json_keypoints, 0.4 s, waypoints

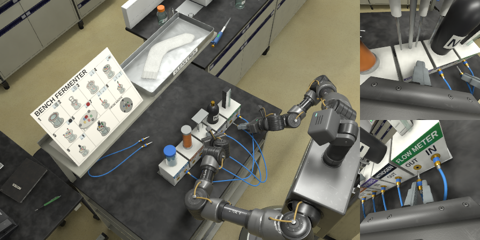R 468 -282 59, 81 9 -58, -20 -89 -41, 13. L 581 -121 130, 58 -54 -61, -67 -74 1, 0. Base. Camera 167 719 1659, 32 -46 -83, -87 -48 -7
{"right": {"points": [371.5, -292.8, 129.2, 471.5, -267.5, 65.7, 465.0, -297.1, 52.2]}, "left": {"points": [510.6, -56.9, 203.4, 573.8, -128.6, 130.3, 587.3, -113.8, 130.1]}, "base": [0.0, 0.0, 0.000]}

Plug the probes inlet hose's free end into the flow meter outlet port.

{"right": {"points": [377.8, -293.9, 126.8, 476.3, -274.3, 60.4, 472.3, -292.2, 52.3]}, "left": {"points": [513.8, -56.7, 190.0, 575.0, -126.5, 113.4, 588.5, -111.7, 113.3]}}
